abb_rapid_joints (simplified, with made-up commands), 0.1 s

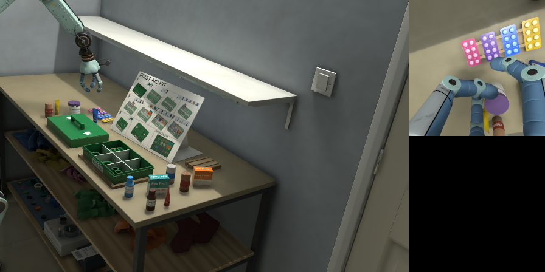R joints 15 30 102 12 27 113, 535 -133 129, 26 0 -97, -72 -67 -19, 38, tips 0 22 119, 26 15 146, -26 15 147. Torso joints 286. Base. Camera -393 -2008 779, 62 69 -38, 77 -62 14
MoveAbsJ [15.3,30.0,102.0,12.4,27.2,112.5], v10, fine, tool0;
g_MoveTo 38.5;
Set_thumb [0.0,21.5,119.5];
Set_index [26.4,15.0,146.5];
Set_middle [-25.7,15.1,146.5];
Set_torso [285.5];
Set_base [0.0,0.0,0.0];

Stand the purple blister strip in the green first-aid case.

MoveAbsJ [17.5,30.6,104.8,20.3,21.1,123.8], v400, fine, tool0;
Set_thumb [0.0,21.5,118.1];
Set_index [26.1,14.9,146.4];
Set_middle [-25.7,14.8,146.6];
